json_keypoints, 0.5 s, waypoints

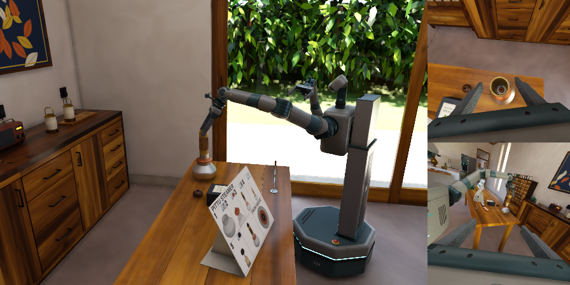R 433 -166 376, 5 96 -26, 99 -2 12, 128. L 615 747 302, 38 35 -86, 68 -73 0, 92. Base. Camera -562 2187 890, 57 -75 -34, -80 -60 -1
{"right": {"points": [426.6, -281.7, 407.2, 359.6, -164.4, 367.0, 506.5, -167.9, 384.2]}, "left": {"points": [569.5, 705.0, 404.6, 652.5, 705.7, 301.6, 576.7, 787.7, 301.5]}, "base": [0.0, 0.0, 0.000]}

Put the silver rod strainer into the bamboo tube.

{"right": {"points": [426.6, -282.3, 407.0, 359.6, -164.9, 366.8, 506.5, -168.4, 384.2]}, "left": {"points": [494.2, 706.5, 443.0, 574.8, 727.4, 340.1, 481.4, 788.5, 339.8]}, "base": [-0.1, 0.0, 0.000]}
